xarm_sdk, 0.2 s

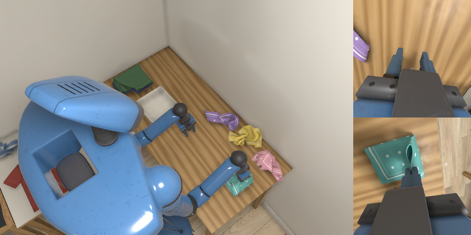R 498 -246 902, 10 -15 -98, -12 -98 14, 3. L 460 132 902, 15 -15 -98, -98 7 -16, 40. Base. Camera -26 -515 2378, 28 44 -85, 80 -60 -5
right.set_servo_cartesian([497.5, -245.6, 902.4, 171.8, -6.5, -5.9])
right.set_gripper_position(25)
left.set_servo_cartesian([459.7, 131.5, 902.2, -170.8, -7.7, -95.3])
left.set_gripper_position(361)
base.move(0.0, 0.0, 0.0)

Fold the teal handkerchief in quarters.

right.set_servo_cartesian([499.3, -231.1, 897.9, 166.2, -5.4, -5.8])
right.set_gripper_position(0)
left.set_servo_cartesian([460.0, 131.1, 902.3, -170.8, -7.7, -95.3])
base.move(0.0, -0.1, 0.0)
